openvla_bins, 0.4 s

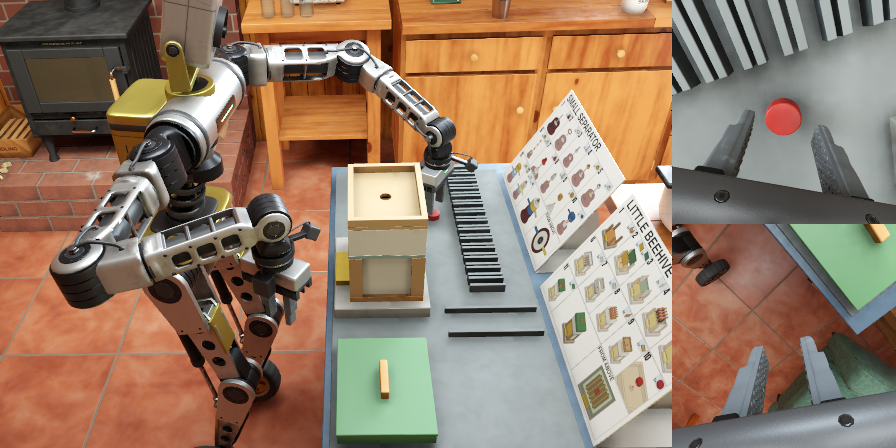R -96 155 1148, 4 79 61, 86 29 -42, 30. L 253 -53 1691, 3 79 61, -53 53 -66, 52. Base. Camera 1877, -4 -79 -61

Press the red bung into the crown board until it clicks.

128 128 128 128 128 128 70 127 131 131 128 128 128 128 128 128 128
